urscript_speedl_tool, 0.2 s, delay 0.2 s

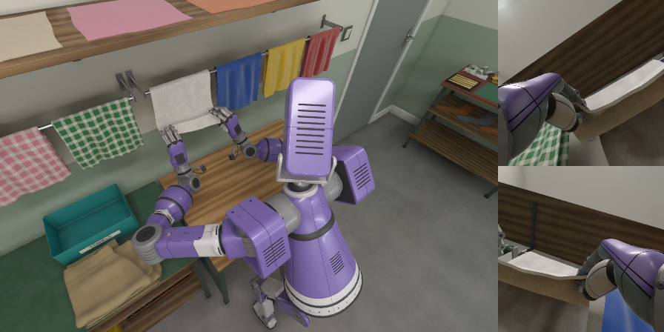R -138 624 832, -83 -28 48, 18 -95 -25, 0, tips 17 43 122, 20 57 126, 4 59 126, -13 51 122. L -295 626 722, -52 -31 79, -17 95 26, 0, tips 17 -49 121, 25 -59 126, 4 -55 125, -13 -50 122. Base. Camera 1052, 2 75 66, 100 -2 0

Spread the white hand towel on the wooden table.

speedl(in_tool([0.003, 0.115, -0.011, 0.40, 0.02, 0.16]), a=5) # right
rq_move(255) # right
set_thumb([0.000, 0.000, 0.000]) # right
set_index([0.000, 0.000, 0.000]) # right
set_middle([0.000, 0.000, 0.000]) # right
set_ring([0.000, 0.000, 0.000]) # right
speedl(in_tool([0.002, -0.123, -0.014, -0.43, 0.01, 0.03]), a=5) # left
rq_move(255) # left
set_thumb([0.000, 0.000, 0.000]) # left
set_index([0.000, 0.000, 0.000]) # left
set_middle([0.000, 0.000, 0.000]) # left
set_ring([0.000, 0.000, 0.000]) # left
set_base([0.000, 0.000, 0.00])
